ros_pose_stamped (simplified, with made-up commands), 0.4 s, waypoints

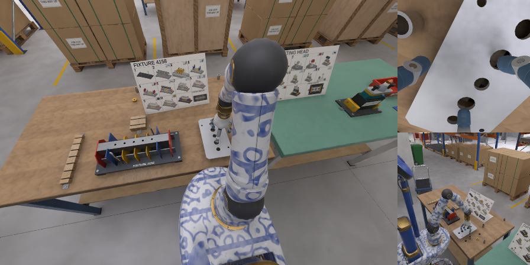R 418 -55 50, -1 0 -100, 0 100 0, 86, tips 0 -51 147, 44 25 147, -44 26 147. Base. Camera 9 138 714, 54 -10 -83, -18 -98 0
pose: {position: {x: 0.4183, y: -0.0548, z: 0.0504}, orientation: {x: 0.000, y: -1.000, z: 0.002, w: 0.003}}
gripper: {position: 0.0858}
thumb: {thumb_x: 0.0000, thumb_y: -0.0509, thumb_z: 0.1466}
index: {index_x: 0.0443, index_y: 0.0253, index_z: 0.1467}
middle: {middle_x: -0.0439, middle_y: 0.0256, middle_z: 0.1467}
base: {forward: 0.0000, left: 0.0000, turn_left: 0.000}

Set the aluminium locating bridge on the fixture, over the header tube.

pose: {position: {x: 0.4187, y: -0.0545, z: 0.0318}, orientation: {x: 0.000, y: -1.000, z: 0.002, w: 0.003}}
gripper: {position: 0.0853}
thumb: {thumb_x: 0.0000, thumb_y: -0.0514, thumb_z: 0.1466}
index: {index_x: 0.0441, index_y: 0.0251, index_z: 0.1467}
middle: {middle_x: -0.0442, middle_y: 0.0251, middle_z: 0.1467}
base: {forward: 0.0000, left: -0.0001, turn_left: 0.000}
